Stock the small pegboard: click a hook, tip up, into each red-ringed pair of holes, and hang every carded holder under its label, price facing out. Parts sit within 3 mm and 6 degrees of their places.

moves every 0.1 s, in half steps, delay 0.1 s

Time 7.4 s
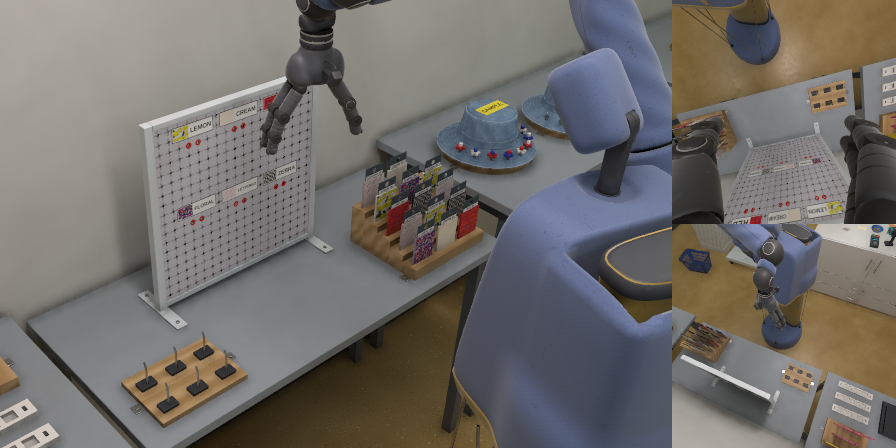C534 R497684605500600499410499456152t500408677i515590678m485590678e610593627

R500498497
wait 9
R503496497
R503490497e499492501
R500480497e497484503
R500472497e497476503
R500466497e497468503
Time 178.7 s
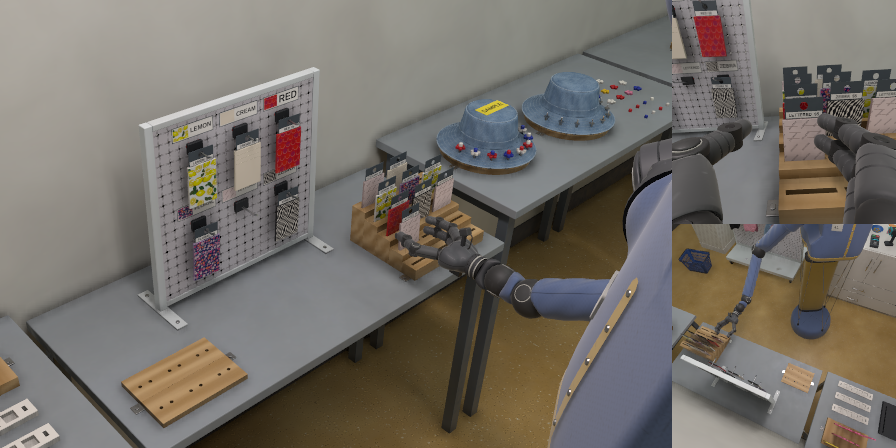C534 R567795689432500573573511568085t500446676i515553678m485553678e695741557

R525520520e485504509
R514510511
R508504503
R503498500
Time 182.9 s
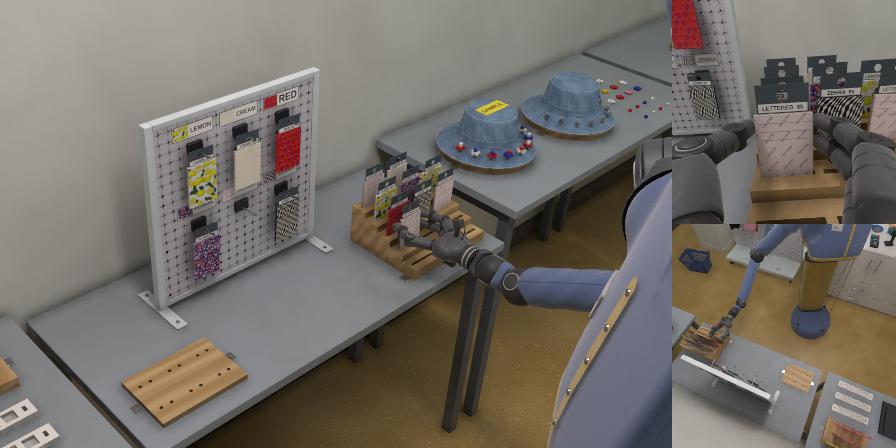C534 R564794702432500574573512567073t500452677i515546678m485550678e687740565

R490434487e524480509
R479440475e516486505
R458462456e501504496
R436480439e483522486
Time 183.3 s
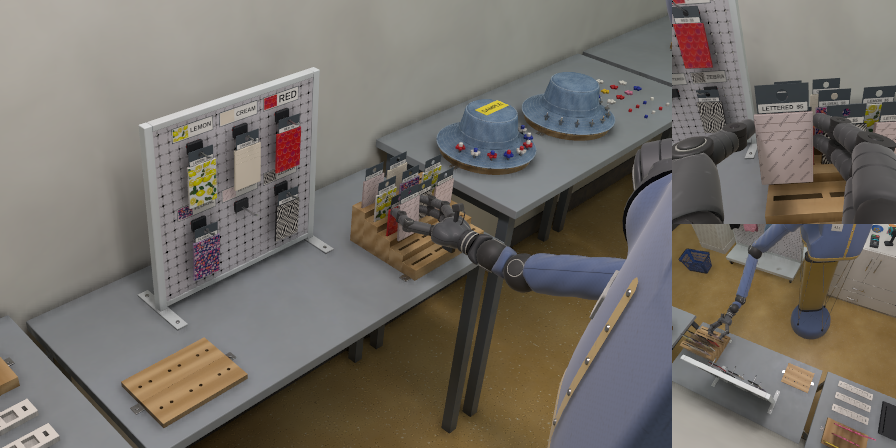C534 R558783697432501574573512567073t500452677i515546678m485550678e692737565

R425494430e472532480
R422496431502498501500e468532482
R418500440e457536486
R410498452e444536494
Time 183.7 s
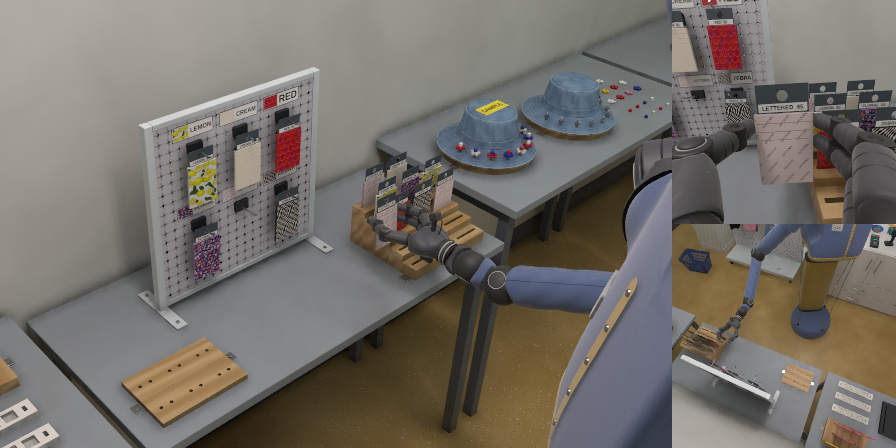C534 R541783683432500573573512567073t500452677i515546678m485550678e685745561

R404500460e436534498
R402500466e429534500
R404500470e426534500
R402500469e422532499
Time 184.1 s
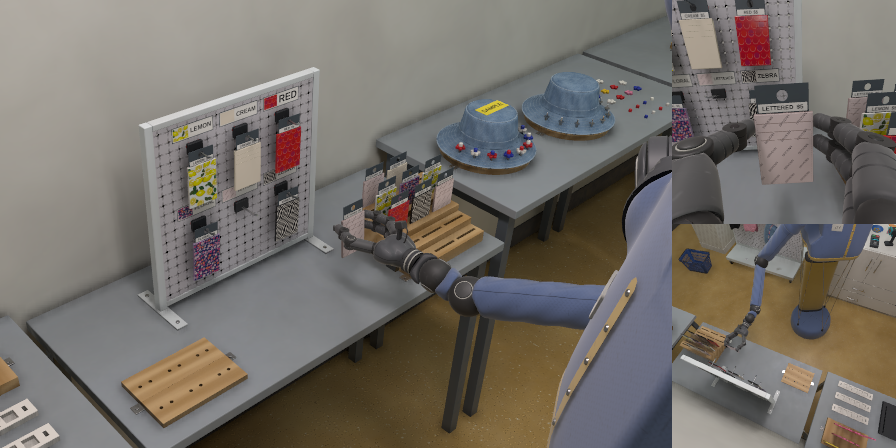C534 R519784675432500573573512567073t500452677i515546678m485550678e670753560

R403500471e419528499
R401500473e416526500
R403500471e416524497
R403500471e414522496
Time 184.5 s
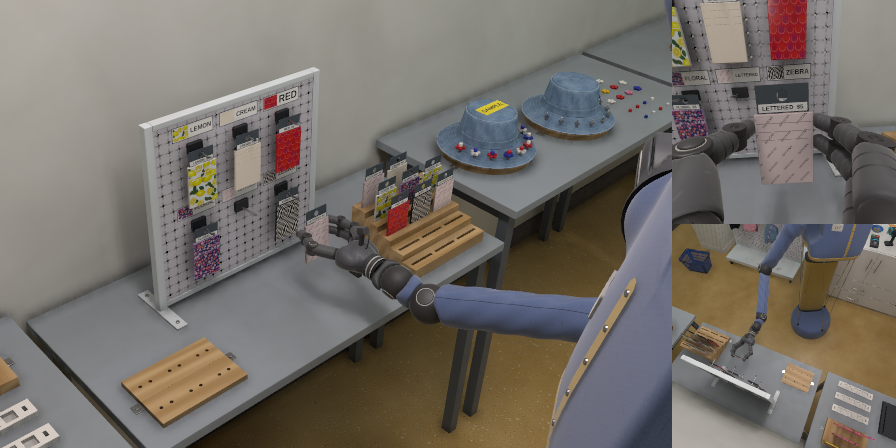C534 R497785670432499573573512567073t500452677i515546678m485550678e652759558

R409498474e417518495
R415498476e423514495
R431498478e433510495
R447496483e447506496
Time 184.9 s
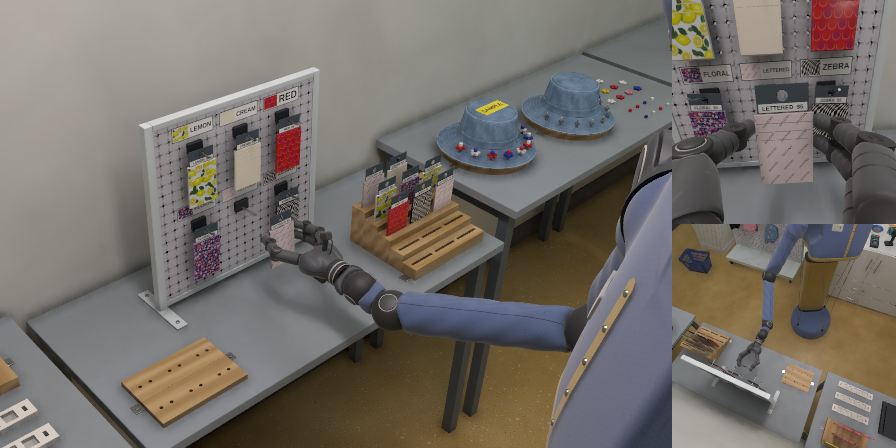C534 R479785665432500573573512567073t500452677i515546678m485550678e635762556

R466498488e463504499
R482498494e479502501
R494494495
hold
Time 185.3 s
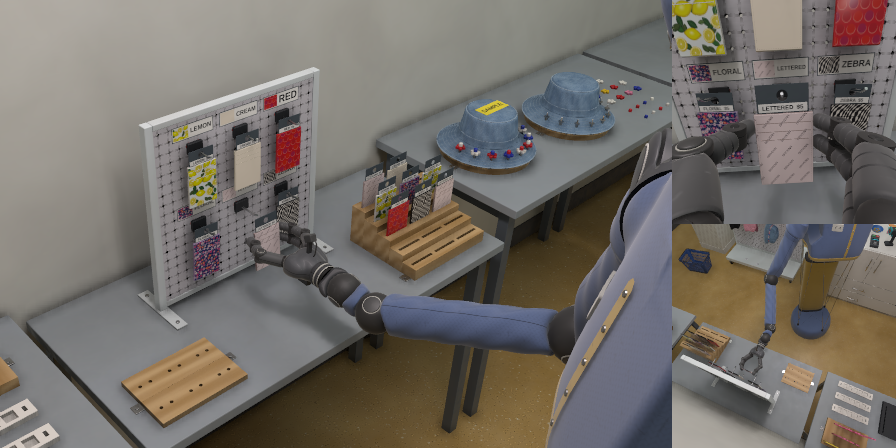C534 R473786663432500573573512567073t500452677i515546678m485550678e630763556

hold
R501496498
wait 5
R502496497
hold
hold
hold
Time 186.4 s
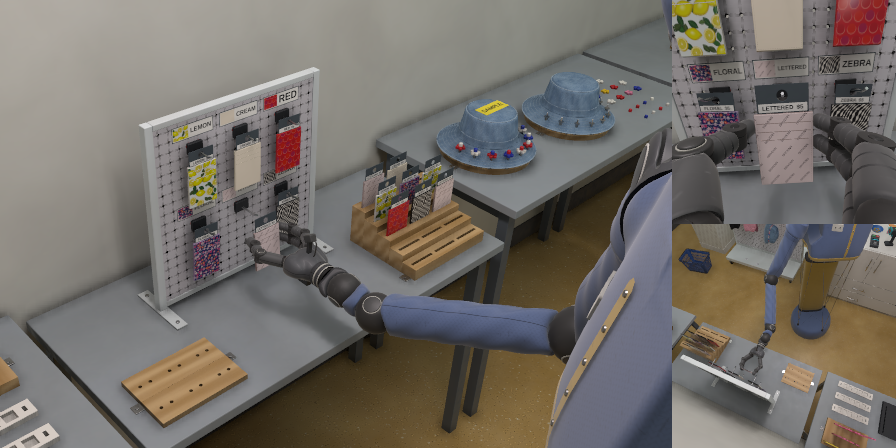C534 R473786663432500573573512568073t500452677i515546678m485550678e630763556

R495494506503502500500
R485496516504502501500
R479500524505500504500
R475500526
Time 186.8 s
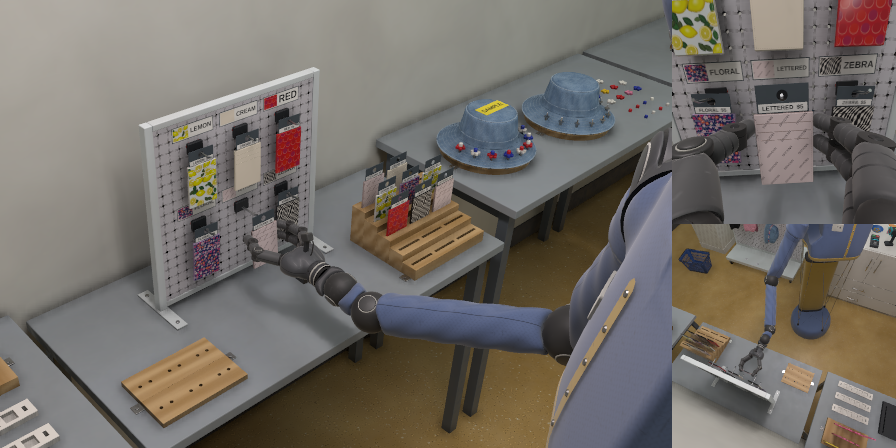C534 R470786667432497574573512567073t500452677i515546678m485550678e625763557

R475504526502500501500
R476504524
R476504524e456488516
R477500523e458486518
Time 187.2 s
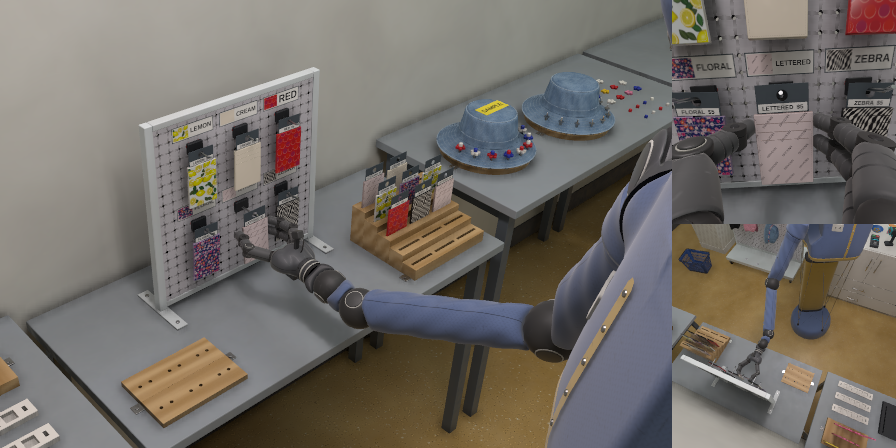C534 R465788672432496574573512568073t500452677i515546678m485550678e618762558

R482500519e464490513
R489498511e473494509
R493496505e481496505
Rt500503499m500497500e488496503
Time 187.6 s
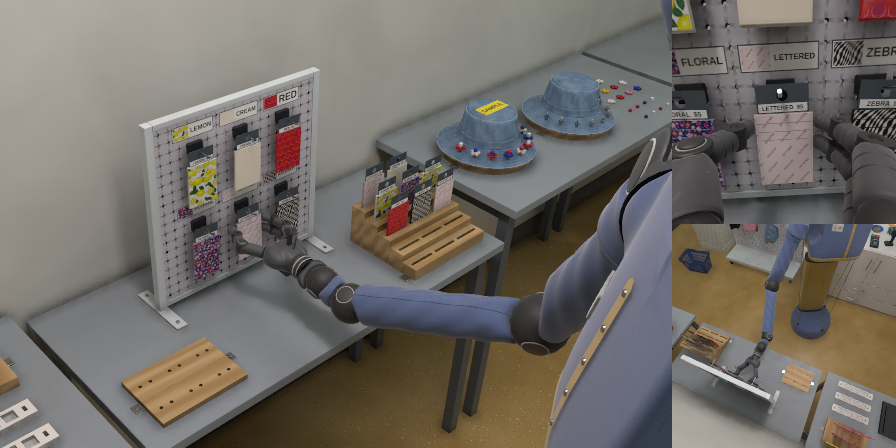C534 R461788677432496574573512567073t500452677i515546678m485550678e611760560

Rt500501500i500499500m500499500
Rt500499500i500501500m500501500
Rt500498500i500503500m500502500
Rt500497500i500504500m500504500
Rt500496500i500505500m500505500
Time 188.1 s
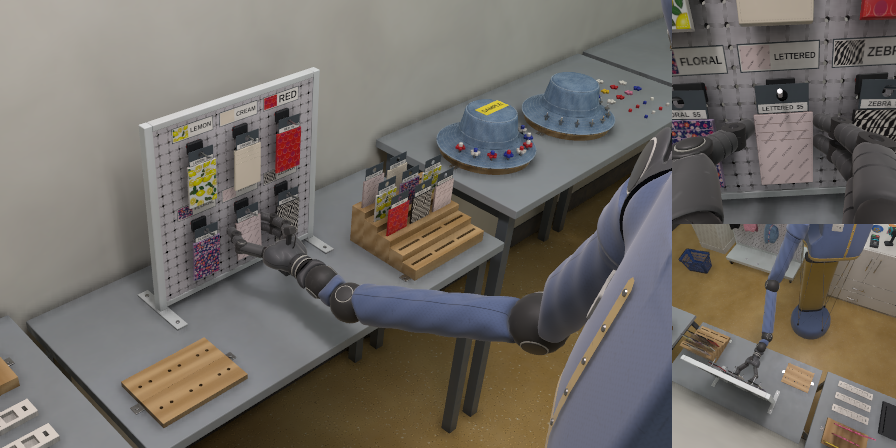C534 R461788677432496574573512567077t500450677i515548678m485551678e611760560

Rt500494500i500507500
Rm500502500
hold
hold
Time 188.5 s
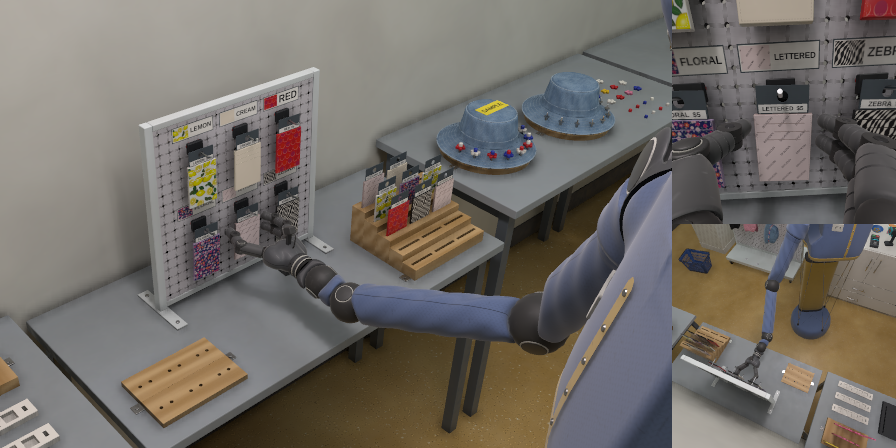C534 R461788677432496574573512567088t500444677i515554678m485555678e611760560

hold
hold
hold
R510494487
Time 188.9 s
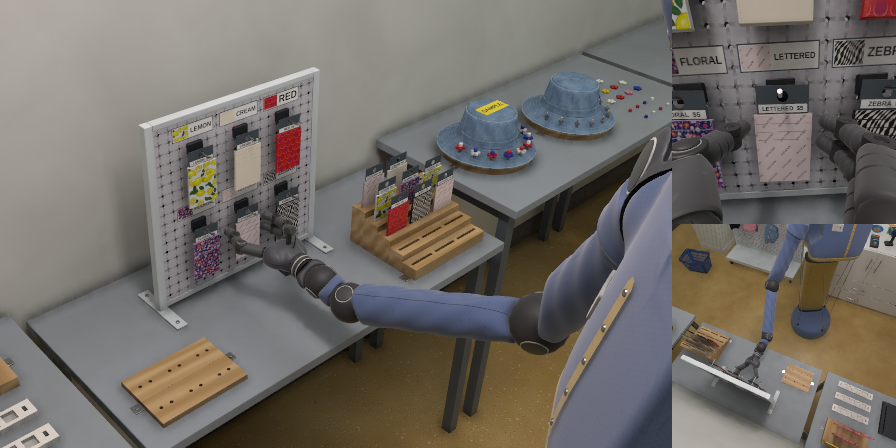C534 R461788677432496574573512567088t500444677i515555678m485555678e611760560

R523494475
R539492457
R555492444e566516481
R570494451e578510485
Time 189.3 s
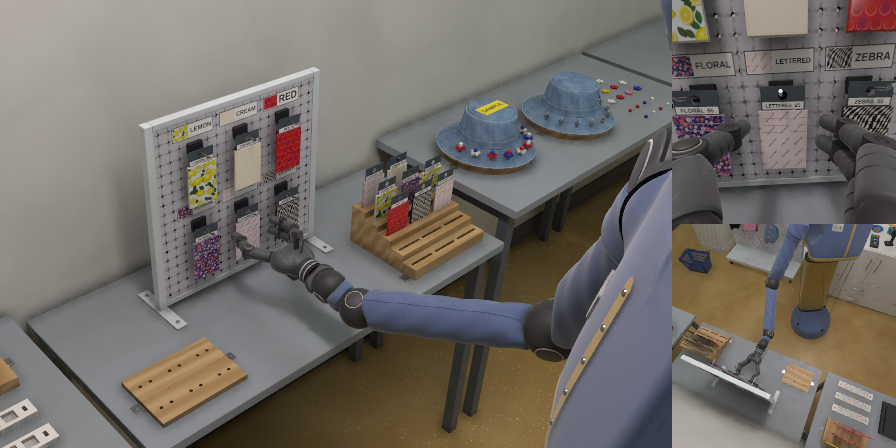C534 R469788668432497574573511567088t500444677i515555678m485555678e623763557

R583494469500500500500e584502490
R593496495498500499500t500503500i500498500m500497500e587492500
R604498516t500502500m500498500e591484511
R607500526498500499500t500503500m500498500e589478517
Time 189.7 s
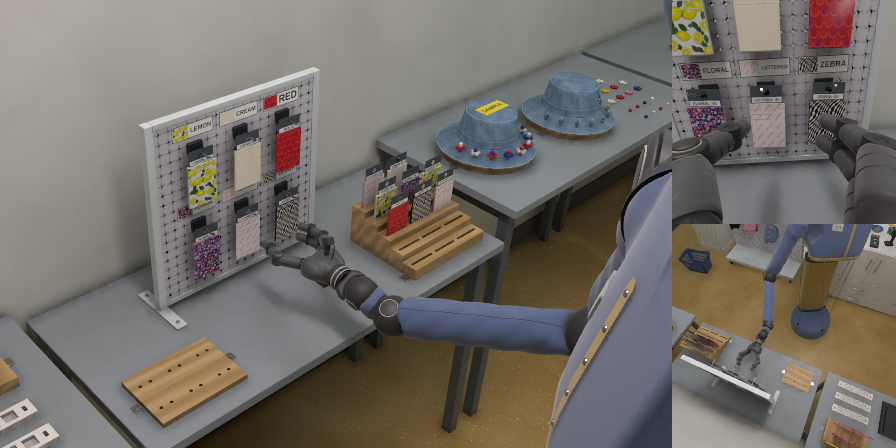C534 R489787667433498574573512567086t500446677i515554678m485553678e644761556

R609500530t500500499e587474515
R606498530498500499500t500499500
R606498530497500498500t500499500
R606500530e580466512
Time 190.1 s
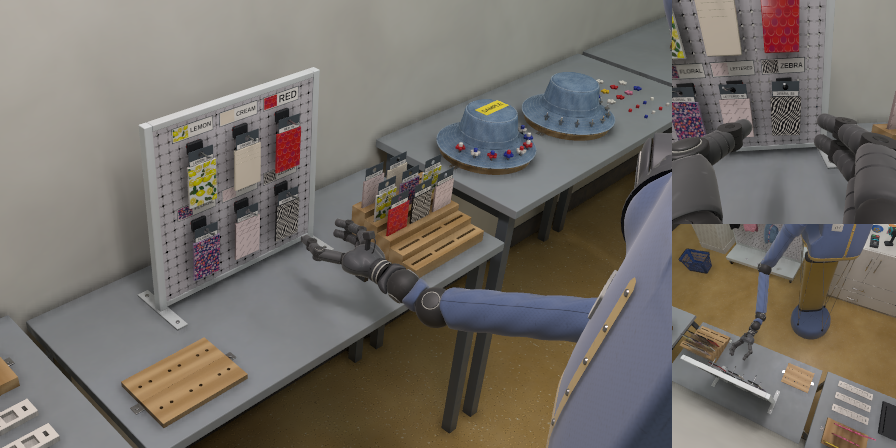C534 R513788674432502574573512567085t500445676i515553678m485553678e664755559

R606498530498500499500
R605500532497500498500
R604500536
R602502542500500497500e556462513
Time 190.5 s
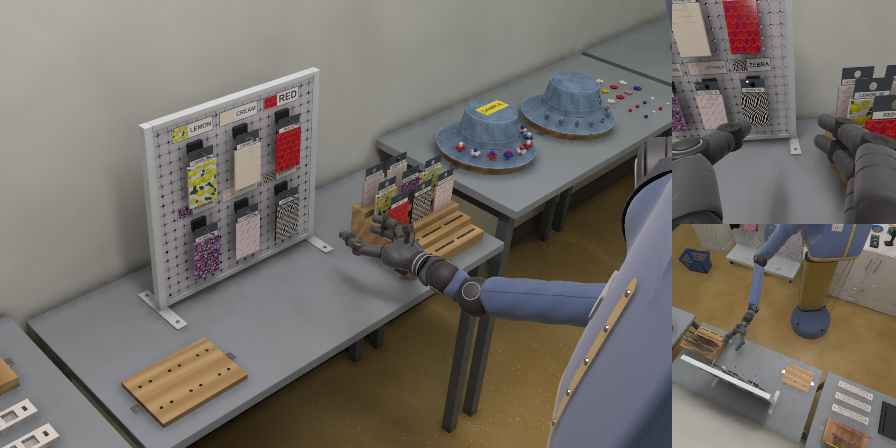C534 R533789680432504573573512567085t500445677i515553678m485553678e677749561

R597502549e546460519
R590504561e531466519
R583506569e515474522
R583506573e509478525
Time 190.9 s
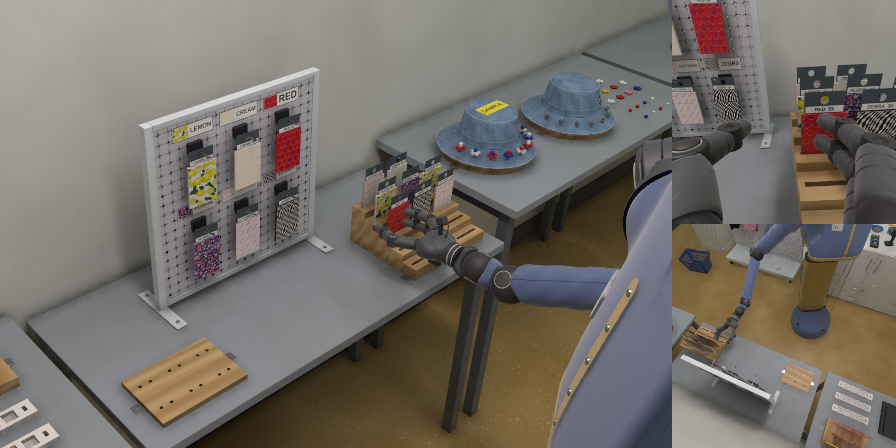C534 R554791693432505573573511567085t500445677i515553678m485553678e688740564

R581506575e503480525
R580506573e497482526
R581508572e492484527
R583506573e486484527
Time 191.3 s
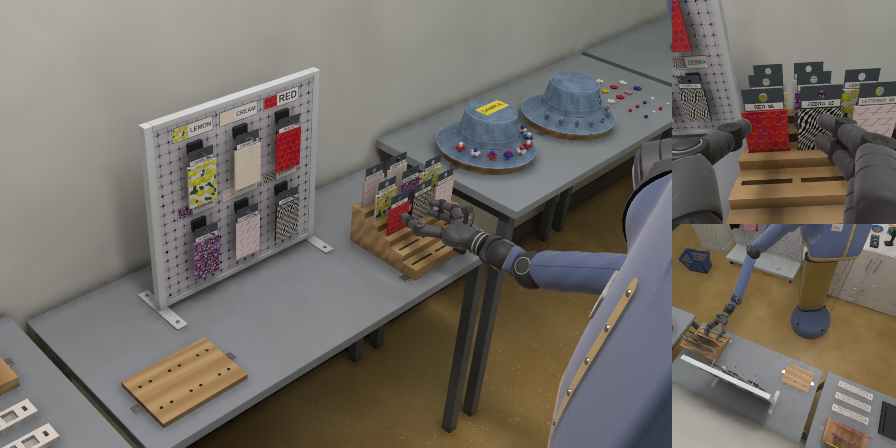C534 R574793712432504573573511568085t500445677i515553678m485553678e690734570

R581506572e482486529
R577506571e473500522
R570504566e466508517
R560504553e465502521
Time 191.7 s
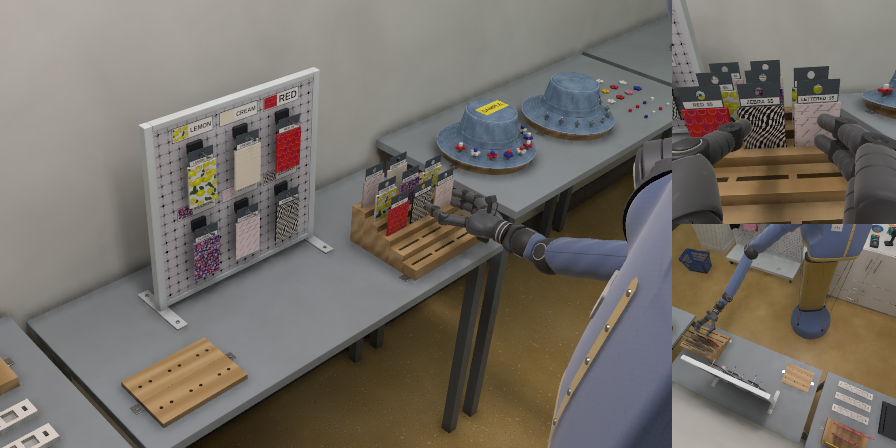C534 R591795728432504573573512568085t500445677i515553678m485553678e686733575

R549502541
R532500528
R519498515
R508494506
